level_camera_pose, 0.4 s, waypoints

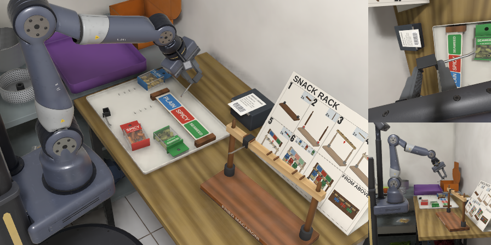R 28 839 1158, 41 87 27, -63 49 -60, 30. Base. Camera 1121, 0 67 75, 100 0 0
R507710540541587527437549440030 B500500500

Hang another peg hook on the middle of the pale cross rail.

R531706510554584487433533433025
